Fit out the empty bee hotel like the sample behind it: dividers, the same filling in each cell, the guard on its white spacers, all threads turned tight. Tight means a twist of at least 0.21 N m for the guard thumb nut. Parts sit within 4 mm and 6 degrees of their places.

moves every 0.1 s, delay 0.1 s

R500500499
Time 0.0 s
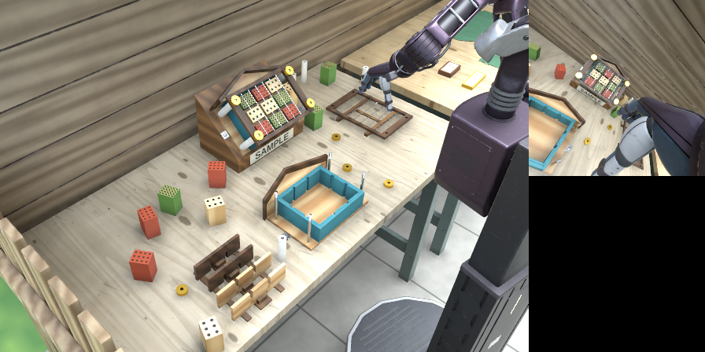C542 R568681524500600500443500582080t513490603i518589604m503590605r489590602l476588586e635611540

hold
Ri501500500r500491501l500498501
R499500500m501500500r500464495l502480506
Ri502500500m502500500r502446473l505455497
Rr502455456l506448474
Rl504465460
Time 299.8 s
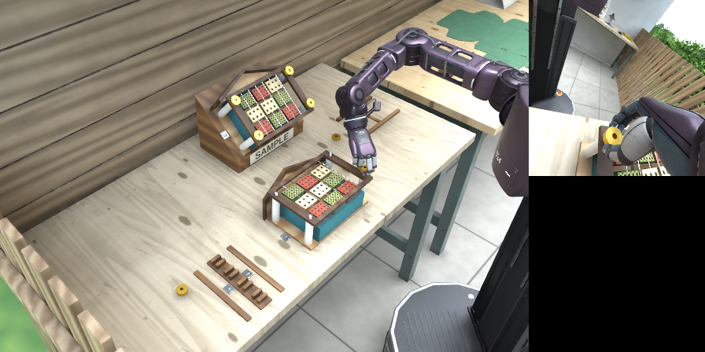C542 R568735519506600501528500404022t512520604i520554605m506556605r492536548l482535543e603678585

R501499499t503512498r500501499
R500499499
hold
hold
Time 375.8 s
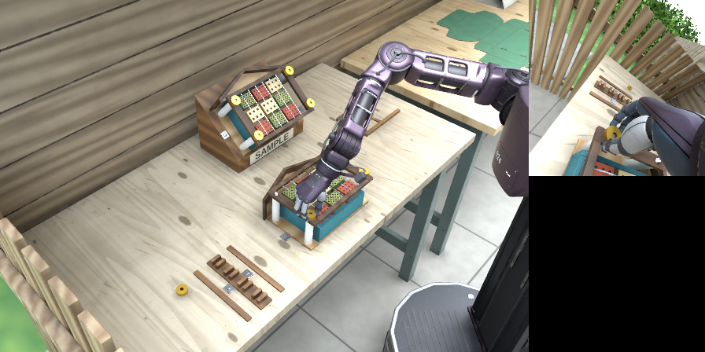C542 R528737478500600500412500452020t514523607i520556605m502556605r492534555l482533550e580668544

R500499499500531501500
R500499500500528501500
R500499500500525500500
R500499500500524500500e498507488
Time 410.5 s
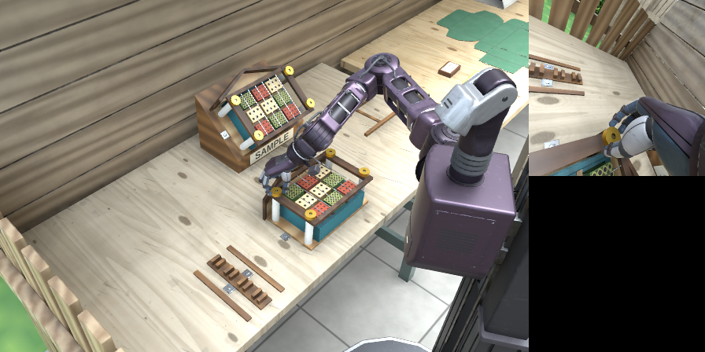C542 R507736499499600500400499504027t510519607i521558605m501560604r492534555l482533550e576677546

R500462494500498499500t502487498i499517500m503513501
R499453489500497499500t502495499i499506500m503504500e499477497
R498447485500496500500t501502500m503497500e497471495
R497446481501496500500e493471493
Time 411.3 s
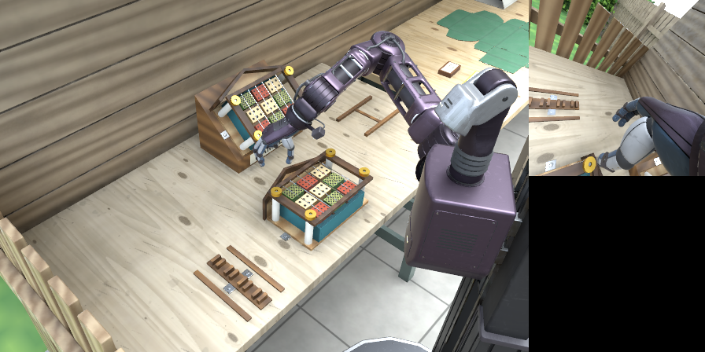C542 R505701488500600500400500496051t513507605i520571605m505571605r492534555l482533550e573660542

R499499493
hold
hold
hold
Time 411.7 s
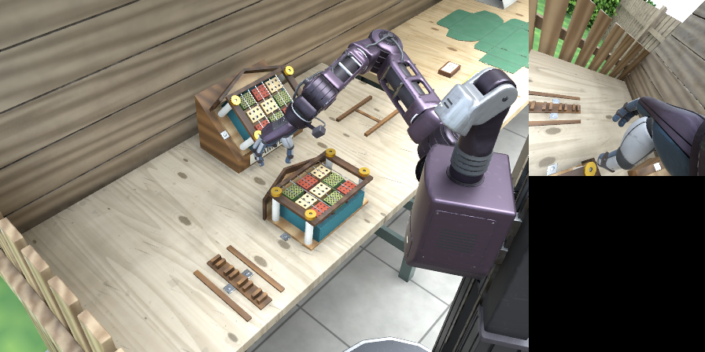C542 R505700486500600500400500495051t513507605i520571605m505571605r492534555l482533550e571658541

hold
hold
hold
hold
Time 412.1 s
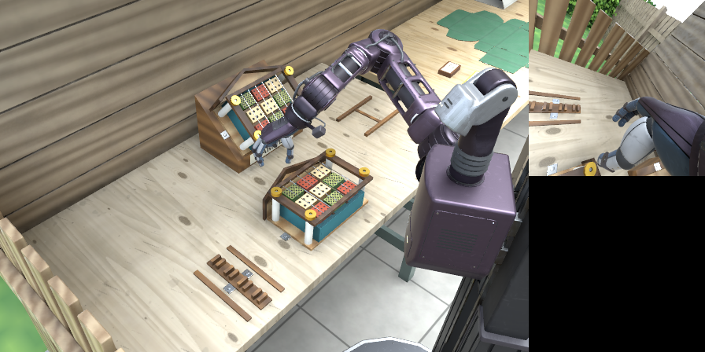C542 R505700486500600500400500495051t513507605i520571605m505571605r492534555l482533550e571658541

hold
hold
hold
hold
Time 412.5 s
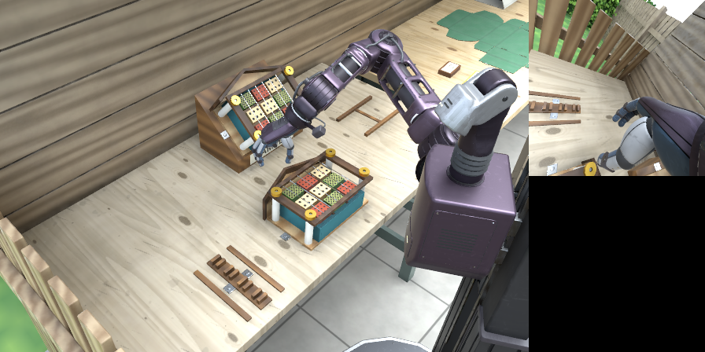C542 R505700486500600500400500495051t513507605i520571605m505571605r492534555l482533550e571658541

done
